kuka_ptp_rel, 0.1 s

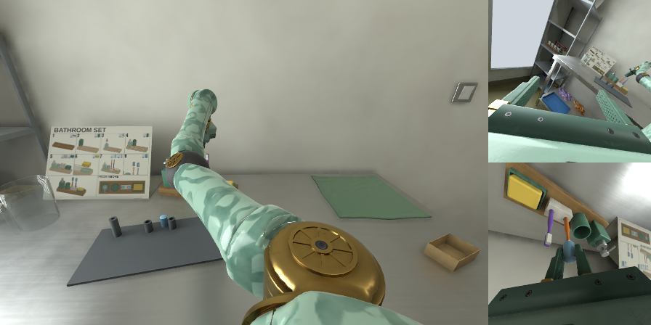R joints 99 33 55 52 90 119 104, 482 -736 190, 32 -26 -91, 62 78 0, 21. L joints -18 38 62 130 -83 78 -47, 364 381 193, 74 -66 -12, -62 -74 26, 110. Torso joints 273. Base. Head -75 23. Camera 117 -89 445, 24 -89 -38, -96 -26 0

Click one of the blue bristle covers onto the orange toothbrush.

R: PTP_REL {A1 -0.93, A2 -0.39, A3 0.61, A4 0.92, A5 0.40, A6 -0.27, A7 -0.20}
R: GRIP(0.0)
